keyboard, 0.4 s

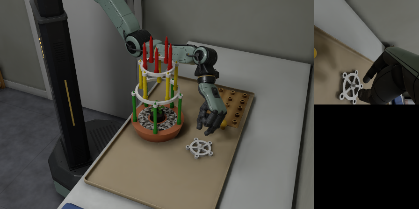R 172 820 934, -38 89 -24, 58 3 -81, 7, tips 19 37 149, 21 75 150, 8 52 89, -13 48 80. Base. Camera 907, 0 60 80, 100 0 0

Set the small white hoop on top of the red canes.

> a6 f22 s22 k5 e3 j5 x1
